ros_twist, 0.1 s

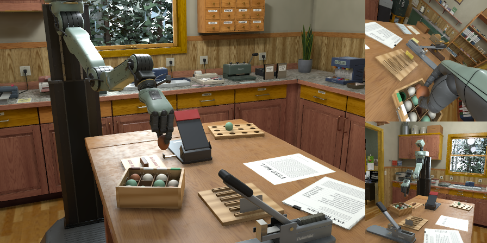R 848 225 198, 1 0 -100, 99 13 1, 17, tips 20 32 148, 20 81 150, 9 54 76, -14 52 68. Base. Camera 1939 -89 574, -91 32 -27, 34 94 -2

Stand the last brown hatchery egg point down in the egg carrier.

twist: {linear: {x: 0.054, y: -0.172, z: -0.123}, angular: {x: 0.03, y: -0.03, z: -0.06}}
gripper: {position: 0.001}
thumb: {thumb_x: 0.000, thumb_y: 0.000, thumb_z: 0.000}
index: {index_x: 0.000, index_y: 0.000, index_z: 0.000}
middle: {middle_x: 0.000, middle_y: 0.000, middle_z: 0.000}
ring: {ring_x: 0.000, ring_y: 0.000, ring_z: 0.000}
cmd_vel: {linear: {x: 0.000, y: 0.000}, angular: {z: 0.00}}
